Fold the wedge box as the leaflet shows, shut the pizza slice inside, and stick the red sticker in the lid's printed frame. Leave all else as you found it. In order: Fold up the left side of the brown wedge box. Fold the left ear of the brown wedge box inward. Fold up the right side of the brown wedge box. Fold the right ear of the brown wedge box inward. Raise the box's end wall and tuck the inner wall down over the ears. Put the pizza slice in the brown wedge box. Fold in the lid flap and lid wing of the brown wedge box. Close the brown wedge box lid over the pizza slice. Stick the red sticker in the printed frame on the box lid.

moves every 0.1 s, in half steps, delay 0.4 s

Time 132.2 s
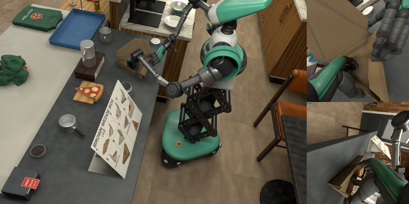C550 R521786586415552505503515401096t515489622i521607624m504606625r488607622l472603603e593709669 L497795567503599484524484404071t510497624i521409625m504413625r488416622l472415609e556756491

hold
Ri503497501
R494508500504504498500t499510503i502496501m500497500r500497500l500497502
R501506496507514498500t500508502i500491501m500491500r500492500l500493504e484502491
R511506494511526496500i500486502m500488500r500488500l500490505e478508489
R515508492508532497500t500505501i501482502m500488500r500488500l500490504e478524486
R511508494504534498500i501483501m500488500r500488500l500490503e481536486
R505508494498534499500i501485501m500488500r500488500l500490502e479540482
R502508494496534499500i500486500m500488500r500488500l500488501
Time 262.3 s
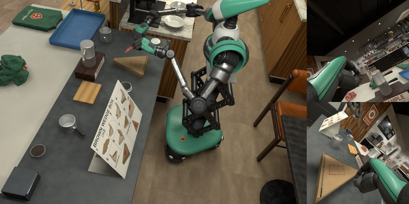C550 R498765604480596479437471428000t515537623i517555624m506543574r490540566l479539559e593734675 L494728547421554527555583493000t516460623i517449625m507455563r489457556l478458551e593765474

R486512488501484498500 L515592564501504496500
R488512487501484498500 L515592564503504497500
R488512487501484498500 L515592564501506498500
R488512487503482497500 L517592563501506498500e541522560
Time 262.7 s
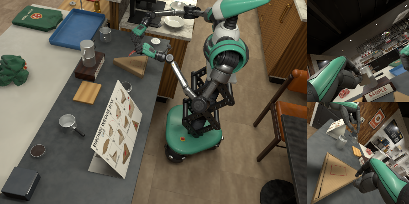C550 R496767601483596477447472420002t515534624i516559625m506544575r490540566l478539560e588736670 L497746560422555530556582492000t516460623i517449625m507455563r489457556l478458551e600773484

R488510487501484498500 L515586559503504497500e529514549
R492506491501490498500 L510558538e515506529
L504522517
L502502501
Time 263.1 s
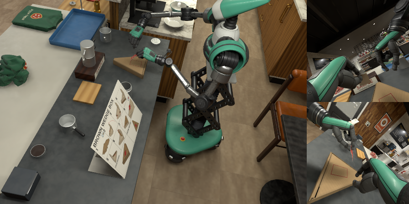C550 R493770599487596476456473414002t515534624i516560625m506544575r490540566l478539560e583737664 L500765573424557533557582491000t516460623i517449625m507455563r489457556l478458551e608779496

hold
hold
L493500496506498502500e503502508
L487504497513496506500e510504519
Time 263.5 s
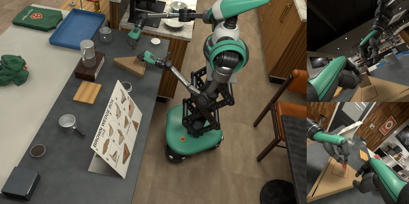C550 R492771597490597476461474411002t515534624i516560625m506544575r490540566l478539560e581737662 L501774580426557535558581492000t516460623i517449625m507455563r489457556l478458551e610780500

L486508498517496507500e511504523
L489506501517496507500e508504521
L493504499e504502514
L497502500504498501500
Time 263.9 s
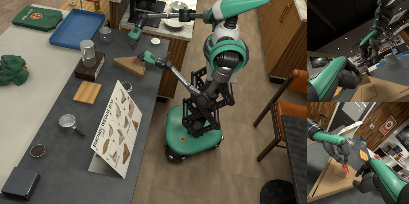C550 R492771597490597477461474412002t515534624i516560625m506544575r490540566l478539560e581737662 L501774580425555535557582494000t516460623i517449625m507455563r489457556l478458551e611780501

hold
hold
hold
hold
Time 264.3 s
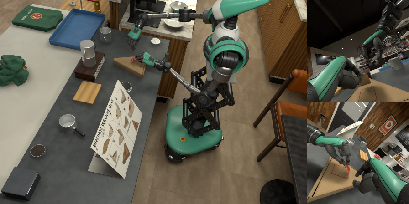C550 R492771597490597477461474412002t515534624i516560625m506544575r490540566l478539560e581737662 L498775580422549539554584503000t516460623i517449625m507455563r489457556l478458551e612781504

hold
hold
L502500501
hold
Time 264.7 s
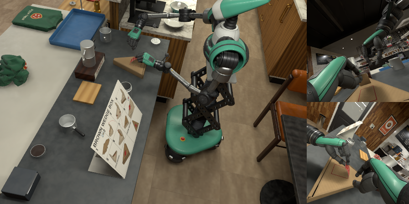C550 R492771597490597477461474412002t515534624i516560625m506544575r490540566l478539560e581737662 L498775580422549539554584503000t516460623i517449625m507455563r489457556l478458551e612781505

hold
L500498500
L500500500
L503504500e498500493
L507512498e496498486
L507514498e492498482
L504514498e489496482
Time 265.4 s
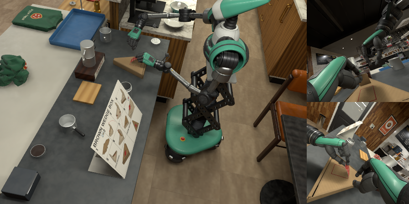C550 R492771597490597477461474412002t515534624i516560625m506544575r490540566l478539560e581737662 L499775580422549539554584503000t516460623i517449625m507455563r489457556l478458551e612781505

L506514500e490496484
L510512498500500497500e495496482
L513512498500500494500e497498482
L513512498498500493500e498498485
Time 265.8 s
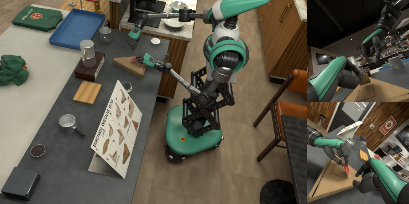C550 R492771597490597477461474412002t515534624i516560625m506544575r490540566l478539560e581737662 L500777580422549539554584504000t516460623i517449625m507455563r489457556l478458551e611780502

L510514498498500493500
L508514499498500493500
L506514500499500492500
L504512498499500492500
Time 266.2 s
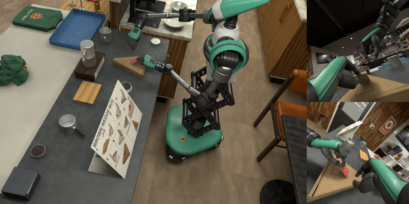C550 R492771597490597477461474412002t515534624i516560625m506544575r490540566l478539560e581737662 L501780580423551538556583503000t516460623i517449625m507455563r489457556l478458551e610780498

L501510498
L501508498498500496500
L502506501500500494500
L502504501500500494500
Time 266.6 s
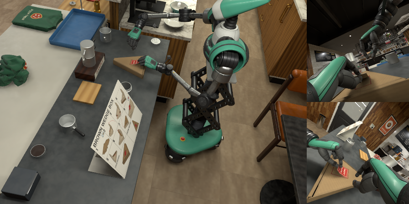C550 R492771597490597477461474412002t515534624i516560625m506544575r490540566l478539560e581737662 L503783579426555538560580503000t516460623i517449625m507455563r489457556l478458551e611780498

L500504500
hold
hold
hold
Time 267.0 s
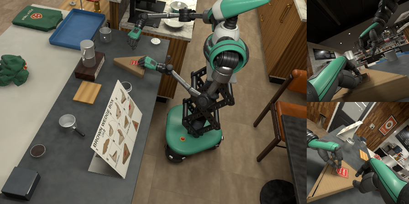C550 R492771597490597477461474412002t515534624i516560625m506544575r490540566l478539560e581737662 L503785579428558538563577502000t516460623i517449625m507455563r489457556l478458551e611780498

R499512477511496496500
R500526455522492490500e464482465
R499534438529490488500
R501534442529490488500
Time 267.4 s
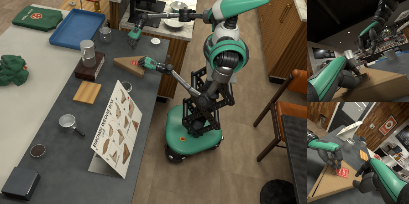C550 R492771597490597477461474412002t515534624i516560625m506544575r490540566l478539560e581737662 L503786579428558538564577502000t516460623i517449625m507455563r489457556l478458551e611780498

R501538450525492490500 L501500498
R501544466519494493500
R502546483
R500540494
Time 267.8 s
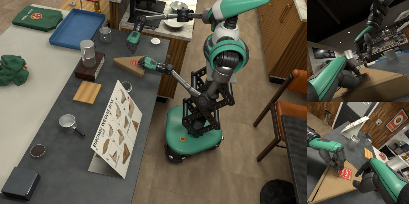C550 R492777589496599491465490407002t515534624i516559625m506544575r490540566l478539560e573734653 L503786579428558538564577502000t516460623i517449625m507455563r489457556l478458551e611780498

R500524500
hold
hold
hold
